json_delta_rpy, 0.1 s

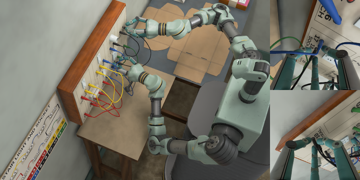R 632 -205 348, 95 28 -14, -31 86 -40, 17, tips 0 -20 147, 13 7 144, -13 6 144. L 632 -90 202, 95 -26 -18, 32 79 52, 30, tips 0 29 149, 17 -10 147, -17 -10 147. Base. Camera 155 766 1660, 20 -45 -87, -91 -41 0

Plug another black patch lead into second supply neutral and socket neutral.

{"right": {"position": {"x": 0.1, "y": -0.3, "z": -0.5}, "rotation": {"roll": 0.4, "pitch": -0.6, "yaw": -1.2}, "grip": 0.13, "index": {"index_x": 1.0, "index_y": 1.0, "index_z": 0.0}, "middle": {"middle_x": -1.0, "middle_y": 2.0, "middle_z": 0.0}}, "left": {"rotation": {"roll": 0.1, "pitch": -1.0, "yaw": 1.5}, "grip": 0.18, "thumb": {"thumb_x": 0.0, "thumb_y": -4.9, "thumb_z": -1.7}}}
